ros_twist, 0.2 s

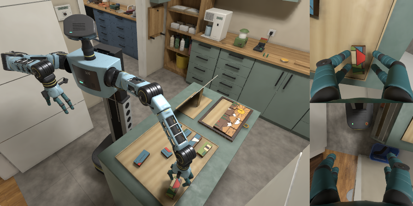R 349 28 1169, 0 0 -100, 0 100 0, 112, tips 19 -66 131, 19 66 131, -19 66 131, -19 -66 131. L 302 716 931, 0 0 -100, 4 100 0, 49, tips 18 32 131, 19 -32 131, -19 -32 131, -19 32 131. Base. Camera 718 773 1787, -67 -33 -66, -46 89 2

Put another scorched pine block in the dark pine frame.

right_twist: {linear: {x: -0.002, y: 0.000, z: 0.001}, angular: {x: 0.00, y: 0.00, z: 0.00}}
right_gripper: {position: 0.112}
right_thumb: {thumb_x: 0.000, thumb_y: 0.000, thumb_z: 0.000}
right_index: {index_x: 0.000, index_y: 0.000, index_z: 0.000}
right_middle: {middle_x: 0.000, middle_y: 0.000, middle_z: 0.000}
right_ring: {ring_x: 0.000, ring_y: 0.000, ring_z: 0.000}
left_twist: {linear: {x: 0.000, y: 0.000, z: 0.000}, angular: {x: 0.00, y: 0.00, z: 0.00}}
left_gripper: {position: 0.048}
left_thumb: {thumb_x: 0.000, thumb_y: 0.000, thumb_z: 0.000}
left_index: {index_x: 0.000, index_y: 0.000, index_z: 0.000}
left_middle: {middle_x: 0.000, middle_y: 0.000, middle_z: 0.000}
left_ring: {ring_x: 0.000, ring_y: 0.000, ring_z: 0.000}
cmd_vel: {linear: {x: 0.090, y: -0.026}, angular: {z: 0.00}}
